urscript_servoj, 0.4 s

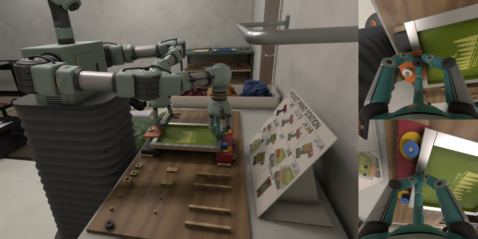R joints 83 -4 -86 41 -131 105 29, 625 12 98, 1 0 -100, -95 31 -1, 0, tips 0 -7 147, 6 3 147, -5 3 147. L joints 93 24 -104 125 -123 94 91, 365 64 107, 0 0 -100, 95 31 0, 18, tips 0 17 146, 15 -10 146, -15 -7 146. Torso joints 328. Base. Camera 661 -829 521, -21 90 -39, 98 21 -6
servoj([1.4559, -0.0634, -1.5081, 0.7169, -2.2857, 1.8407, 0.5089]) # right
rq_move(255) # right
set_thumb([0.000, -0.007, 0.147]) # right
set_index([0.006, 0.003, 0.147]) # right
set_middle([-0.005, 0.003, 0.147]) # right
servoj([1.6255, 0.4103, -1.8075, 2.1809, -2.1425, 1.6335, 1.5946]) # left
rq_move(222) # left
set_thumb([0.000, 0.017, 0.146]) # left
set_index([0.015, -0.010, 0.146]) # left
set_middle([-0.015, -0.007, 0.146]) # left
set_torso([0.328])
set_base([0.000, 0.000, 0.0000])

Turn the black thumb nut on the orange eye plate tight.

servoj([1.4483, -0.0655, -1.5098, 0.7105, -2.2873, 1.8348, 0.5073]) # right
rq_move(231) # right
set_thumb([0.000, 0.009, 0.138]) # right
set_index([-0.015, -0.008, 0.133]) # right
set_middle([0.016, -0.009, 0.132]) # right
servoj([1.7534, 0.3741, -1.9594, 2.1773, -2.0213, 1.4339, 0.5599]) # left
rq_move(249) # left
set_thumb([0.000, 0.003, 0.140]) # left
set_index([-0.002, 0.004, 0.135]) # left
set_middle([0.004, 0.001, 0.136]) # left
set_base([0.000, 0.000, -0.0002])
